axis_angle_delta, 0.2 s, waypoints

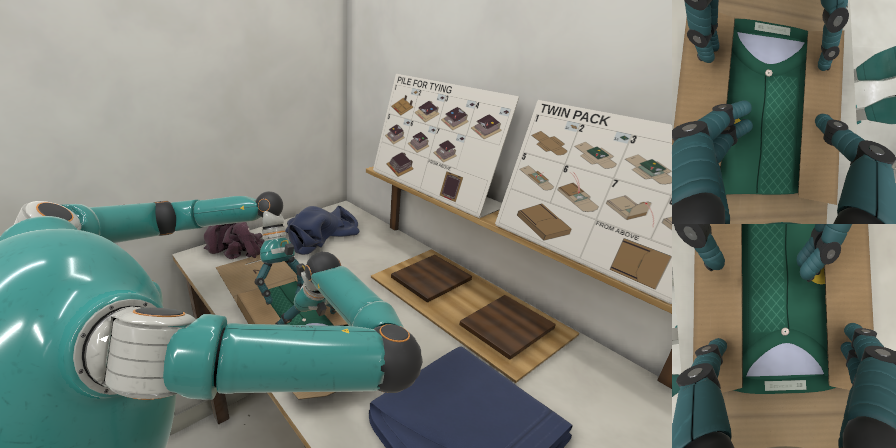R 472 -66 54, 15 45 -88, 97 -25 4, 126, tips 0 -74 145, 12 73 146, -12 73 146. L 477 20 73, -22 -44 -87, -96 26 11, 70, tips 0 44 144, 12 -43 146, -12 -44 146. Base. Camera -79 -715 757, 63 62 -47, 70 -72 -1

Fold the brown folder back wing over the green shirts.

right position: 0.1 0.1 -0.2; rotation: -0.46 0.86 0.23 0.1; gripper: 11.6; thumb: 0.0 0.3 0.1; index: 0.0 0.0 0.0; middle: 0.0 -0.3 0.2
left position: 7.8 -2.2 0.0; rotation: 0.21 0.24 0.95 12.3; gripper: 6.9; thumb: 0.0 0.0 0.0; index: 0.0 0.0 0.0; middle: 0.0 -0.1 0.0
base: 0.0 0.0 0.0
